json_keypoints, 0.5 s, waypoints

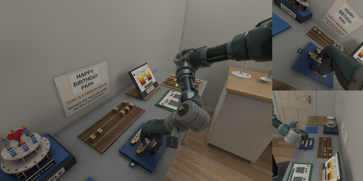R 384 -77 845, 6 1 -100, 95 -30 5, 13, tips 18 28 123, 15 68 126, 6 44 75, -10 40 66, -21 39 60. Base. Camera 344 264 1284, 24 -84 -49, -96 -28 1
{"arm": {"points": [377.0, -78.3, 965.2, 368.3, -71.8, 844.6, 399.7, -81.5, 846.3], "thumb": [17.5, 28.3, 123.4], "index": [15.3, 68.3, 125.7], "middle": [6.4, 43.9, 74.5], "ring": [-10.0, 40.0, 66.2], "little": [-21.0, 38.9, 59.5]}, "base": [0.0, 0.0, 0.000]}

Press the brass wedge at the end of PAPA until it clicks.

{"arm": {"points": [379.2, -73.6, 963.2, 367.5, -69.4, 842.2, 406.0, -81.3, 844.8], "thumb": [9.9, 20.2, 126.0], "index": [14.9, 68.3, 125.3], "middle": [6.4, 44.0, 74.7], "ring": [-10.0, 40.0, 65.8], "little": [-20.7, 38.8, 59.6]}, "base": [0.1, 0.0, 0.000]}
